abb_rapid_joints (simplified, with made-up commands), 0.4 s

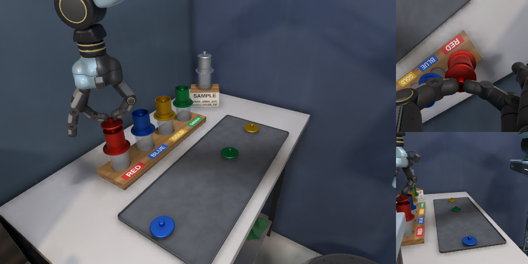R joints -19 53 19 69 -17 60 -21, 794 403 191, 1 0 -100, 51 86 1, 6, tips 0 -18 159, 30 94 176, 0 12 161, -30 95 176. Torso joints 610. Camera 217 680 530, 56 -62 -55, -75 -66 -2
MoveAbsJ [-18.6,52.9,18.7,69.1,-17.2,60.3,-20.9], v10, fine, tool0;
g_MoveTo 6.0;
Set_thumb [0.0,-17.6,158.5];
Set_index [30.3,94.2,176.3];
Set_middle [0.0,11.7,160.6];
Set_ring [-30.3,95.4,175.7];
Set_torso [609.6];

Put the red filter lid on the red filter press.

MoveAbsJ [-18.4,53.0,18.9,69.3,-17.0,59.7,-21.0], v10, fine, tool0;
g_MoveTo 0.0;
Set_thumb [0.0,-10.5,154.4];
Set_index [30.3,95.0,176.3];
Set_middle [0.0,0.8,154.6];
Set_ring [-30.3,95.0,175.9];
